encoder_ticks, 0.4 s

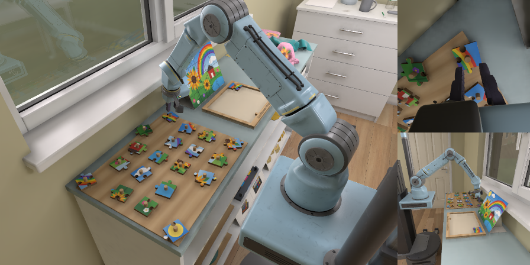R joints 8 49 -7 92 -1 29 -3, 653 -141 865, 22 -9 -97, -37 -93 0, 25. Torso joints 530. Base. Camera 72 604 1504, 40 -67 -63, -86 -51 0
2140,2605,1969,3100,2034,2379,2017,25,530,0,0,2048

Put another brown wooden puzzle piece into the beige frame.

2141,2620,1971,3092,2038,2371,2020,25,530,0,0,2048
